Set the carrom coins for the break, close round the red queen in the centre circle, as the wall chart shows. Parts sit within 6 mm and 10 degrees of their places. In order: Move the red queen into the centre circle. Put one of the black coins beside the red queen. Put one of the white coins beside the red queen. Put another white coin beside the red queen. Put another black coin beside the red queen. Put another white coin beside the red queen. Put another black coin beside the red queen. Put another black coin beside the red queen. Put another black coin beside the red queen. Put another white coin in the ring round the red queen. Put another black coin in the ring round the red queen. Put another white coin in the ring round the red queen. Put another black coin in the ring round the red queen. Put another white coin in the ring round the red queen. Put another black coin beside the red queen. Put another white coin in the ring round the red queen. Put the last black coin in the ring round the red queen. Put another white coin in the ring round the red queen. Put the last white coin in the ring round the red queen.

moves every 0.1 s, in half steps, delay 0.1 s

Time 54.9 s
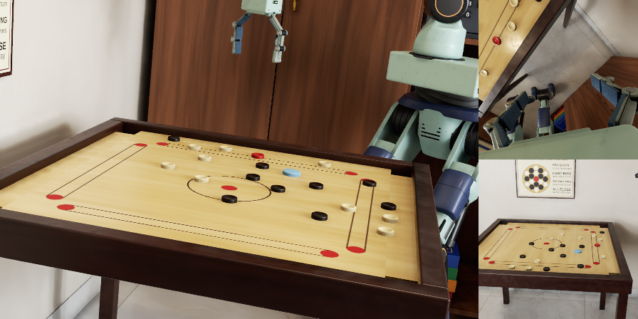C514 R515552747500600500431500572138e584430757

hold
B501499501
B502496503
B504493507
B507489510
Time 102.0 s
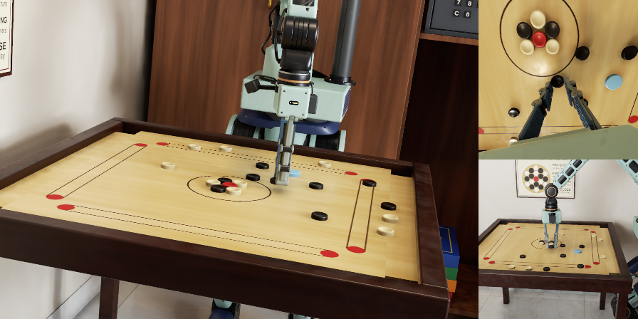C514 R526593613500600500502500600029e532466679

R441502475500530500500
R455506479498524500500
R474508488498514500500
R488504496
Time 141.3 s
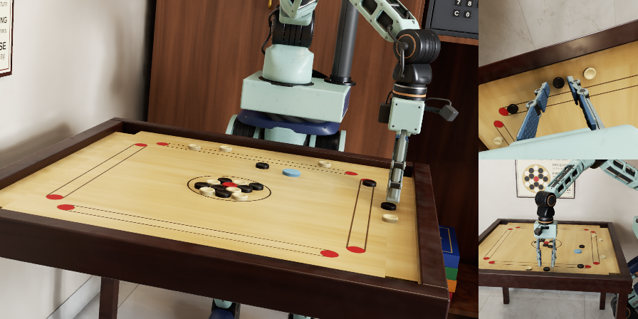C514 R584595602500600500478500402046e538485665

R500516500
R500510500
R500504500
hold
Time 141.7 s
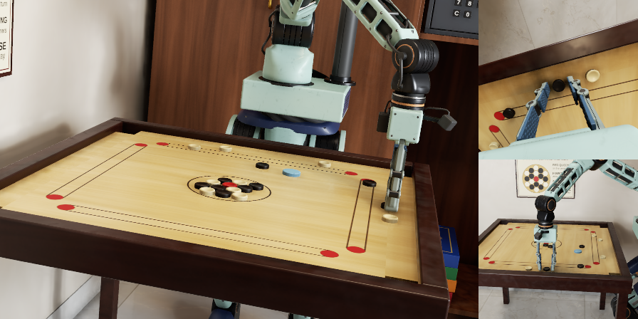C514 R584598602500600500478500403046e539486665

R500500500500500500480
R500500500
hold
hold
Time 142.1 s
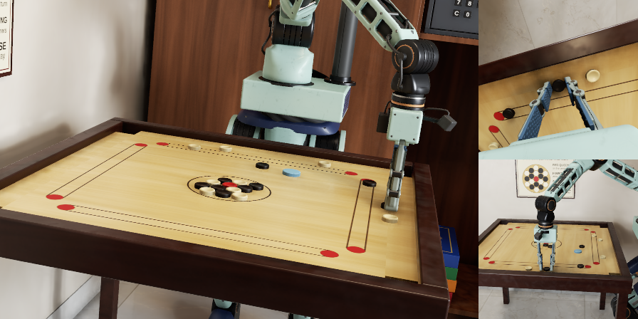C514 R584598602500600500478500403030e539486665

hold
hold
R500492500500500500494
R500478500
R488470500
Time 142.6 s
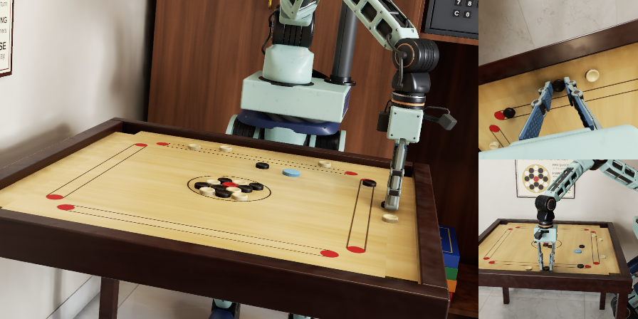C514 R584596602500600500478500403029e538485665

R466476499
R440480497
R420482496
R408482496
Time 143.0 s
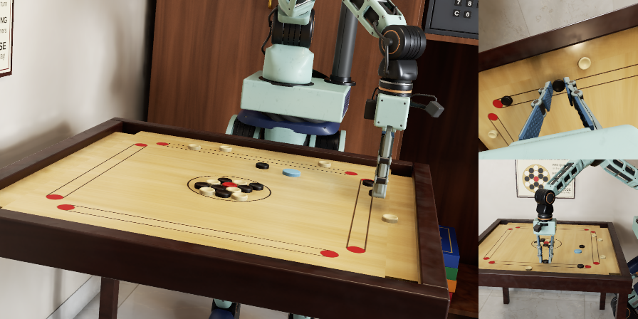C514 R572590601500600500478500403029e531480668

R405488497
R403492497
R406496495
R406500495
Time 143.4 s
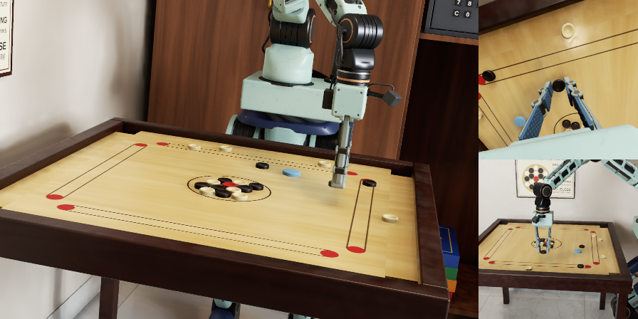C514 R550589601501600500478500403029e520477672

R406504495
R406510495e450508510
R406514495e450514506
R413516497
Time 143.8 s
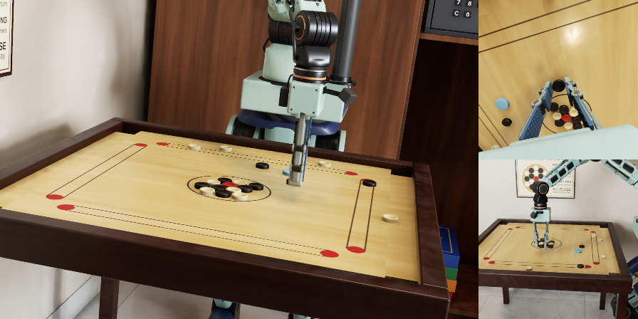C514 R529590600500600500478500403029e509479674

R428516497500500502500
R448514498
R468510499
R484506500
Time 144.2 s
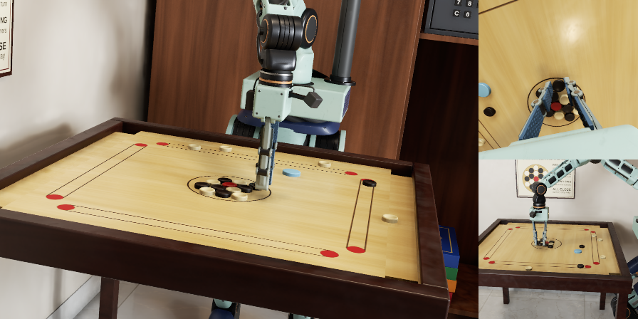C514 R517593600500600500478500402029e504481675

R494504499
hold
hold
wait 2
R500510500
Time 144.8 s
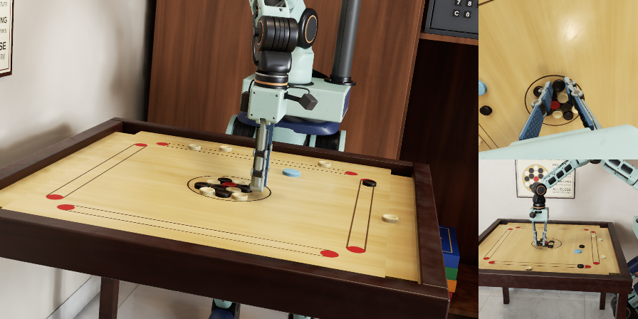C514 R516594600500600500478500403029e503481675

R500520500500500498500
R500518500
R498510500
R500506500
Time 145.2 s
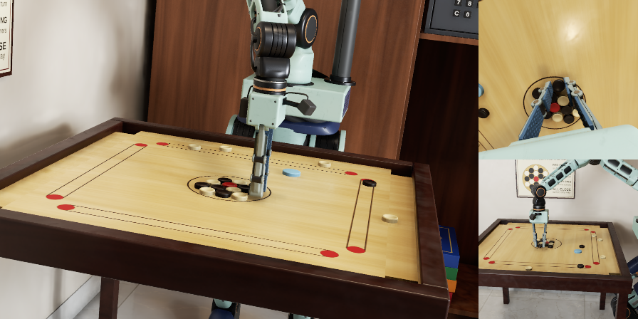C514 R516597599500600500478500403029e503483674

R500504500500500500510
hold
hold
hold
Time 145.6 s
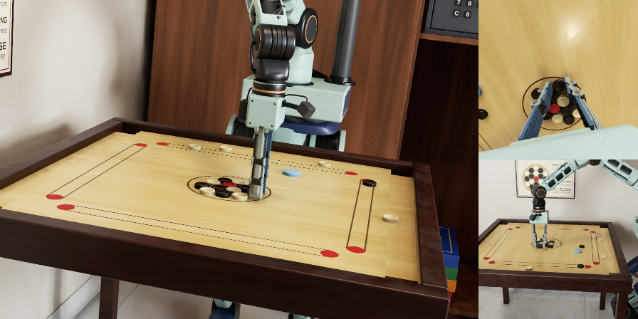C514 R516598599500600500478500403040e503483674

R504500499
R523500495
R540500492
R531500493
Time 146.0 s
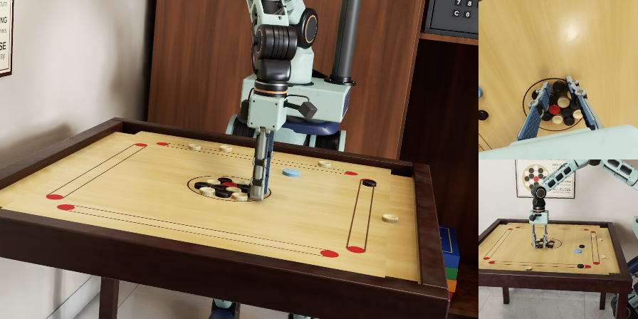C514 R520598599501600500478500403040e505483673

hold
hold
R498498500500500500478
R500498500
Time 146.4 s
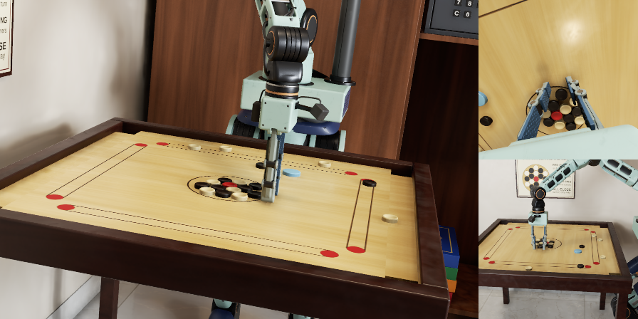C514 R522598598500600500478500403040e506484672

hold
hold
hold
hold
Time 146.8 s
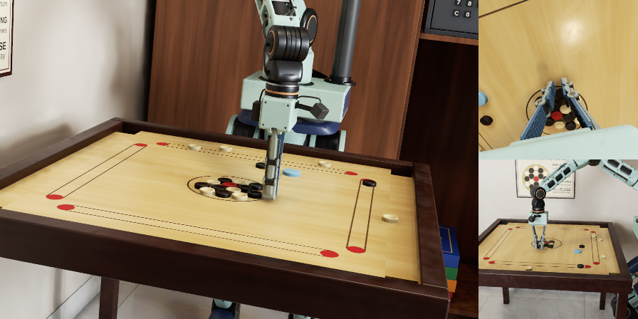C514 R522598598500600500478500402018e506483672

hold
R494502501
R490502502
R487502504
R488500502
R490500502
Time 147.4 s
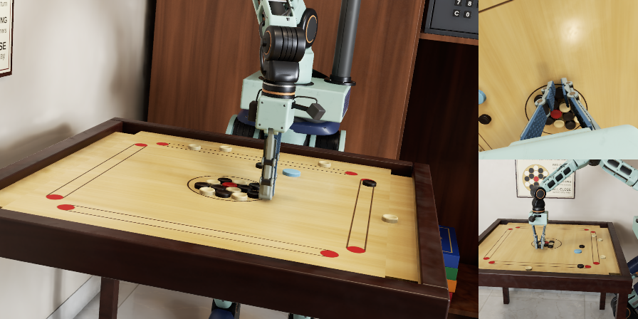C514 R520598599500600500478500403018e505483673

R494500501
R496500501
R498498500
R504484499
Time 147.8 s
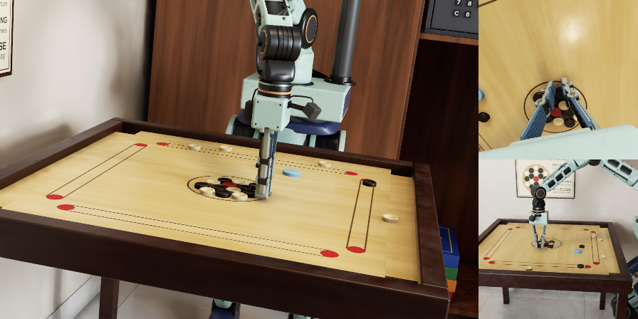C514 R519598599500600500478500402018e504483673

R515470496500500500528
R533470493
R553476486
R576476479
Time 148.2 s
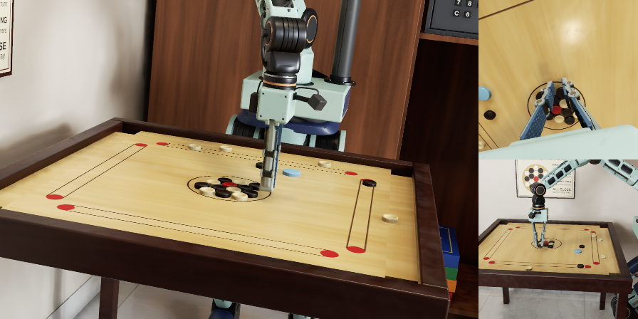C514 R524592598500600500478500402030e508481673

R591476476
R602482471
R601488473e553522474
R601492473e553528472
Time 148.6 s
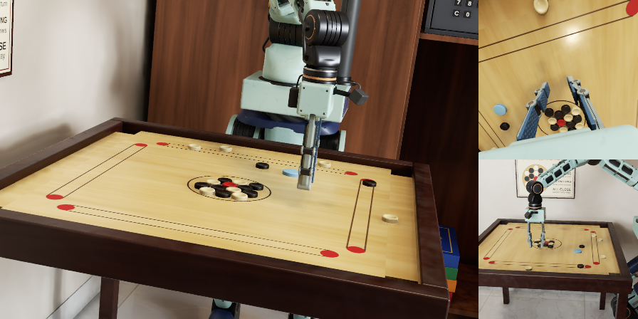C514 R541588593500600500478500403046e517482669

R601498473
R604504472
R599510473
R585512477
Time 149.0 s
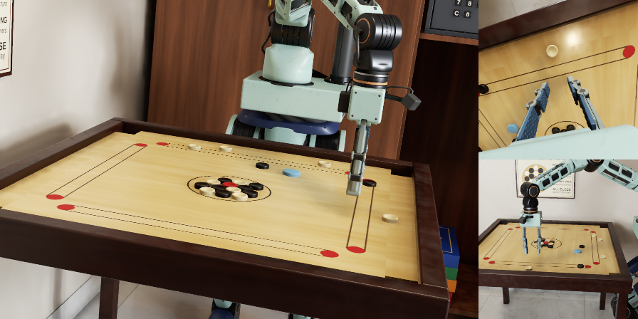C514 R567588586500600501478501403046e535492661

R568512482
R544510489
R526508492
R511504496
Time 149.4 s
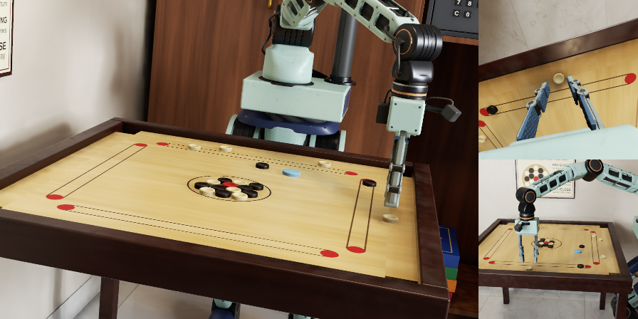C514 R580590582500600501478501403046e543499659

hold
hold
hold
R498514500
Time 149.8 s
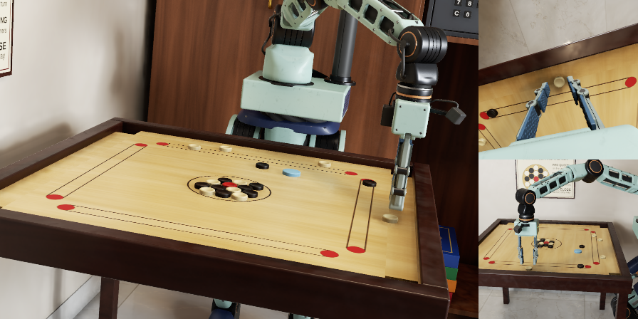C514 R580590582500600500478500403046e544499659

R496528499
R498532500
R500524500
R500516500
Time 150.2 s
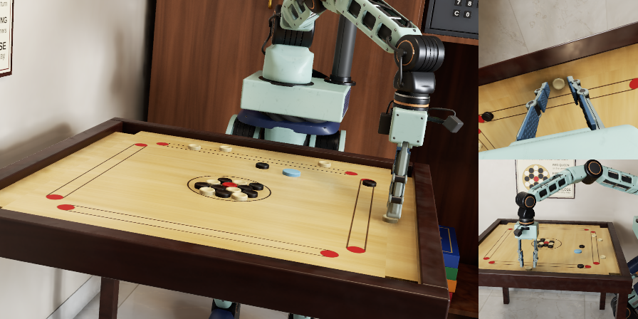C514 R580596582500600500478500403046e543502658

R500510498
hold
hold
R500500500498500500480
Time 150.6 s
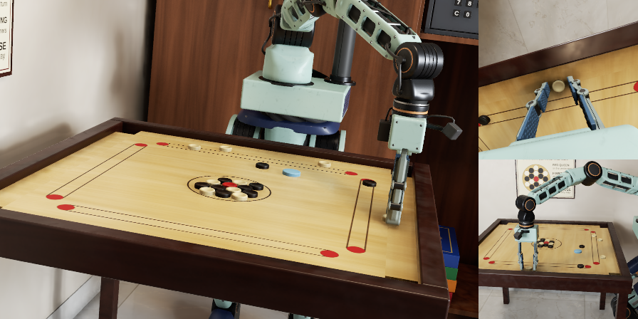C514 R580598582500600500478500403046e544503658

hold
hold
hold
hold
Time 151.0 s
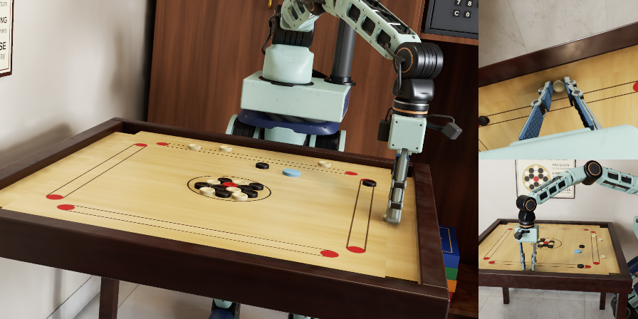C514 R580598582500600499478500402030e543502658

hold
R500498500500500500494
R500484500
R495470503
R476472510
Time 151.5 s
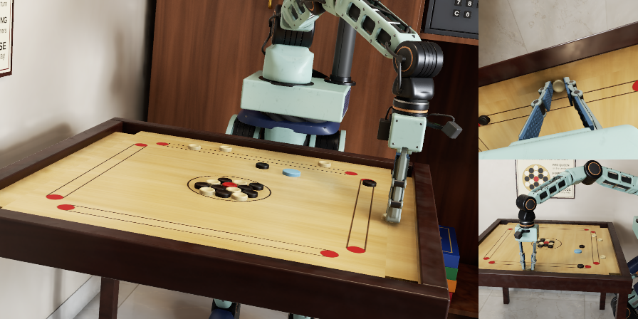C514 R580596582500600499478500403029e543501658

R453480519
R427482529
R410480535
R401486539e425452529
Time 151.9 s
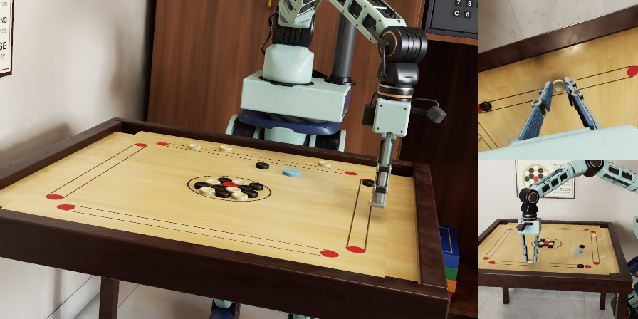C514 R568590587500600499478499402029e531488664

R403492540
R401498539502500500500
R403502540
R403510538
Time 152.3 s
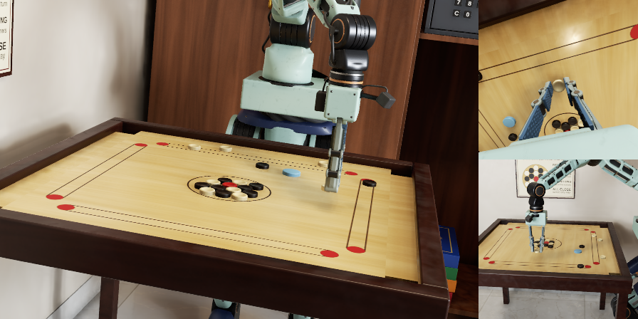C514 R546589596501600499478499403029e516480671

R405514538
R418516532
R435516526
R455514517
